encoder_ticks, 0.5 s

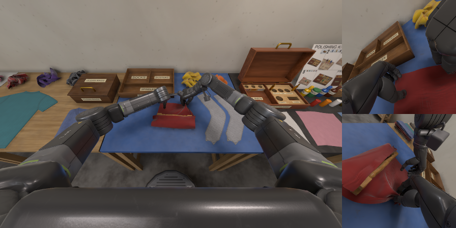R joints 62 21 -68 52 97 -63 -74, 565 -99 33, 8 0 -100, 1 100 0, 0, tips 17 43 125, 21 56 125, 3 50 127, -12 47 122, -27 48 110. L joints 59 14 -78 71 25 -71 75, 576 49 16, -1 0 -100, -98 -19 1, 36, tips 15 -21 125, 21 -72 125, 4 -72 125, -13 -73 122, -28 -75 109. Torso joints 361. Base. Head 0 54. Camera 69 -1 623, 57 0 -82, 0 -100 0
2751,2292,1276,2645,3146,1327,1207,0,17,43,125,21,56,125,3,50,127,-12,47,122,-27,48,110,2714,2206,1164,2859,2327,1236,2899,36,15,-21,125,21,-72,125,4,-72,125,-13,-73,122,-28,-75,109,361,0,0,2048,2048,2668

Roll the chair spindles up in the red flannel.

2751,2291,1276,2642,3147,1326,1205,0,17,67,116,20,47,121,5,41,122,-12,47,122,-27,48,110,2710,2203,1164,2850,2324,1244,2898,36,15,-21,125,21,-72,125,4,-72,125,-13,-73,122,-27,-75,109,361,0,0,2048,2048,2667
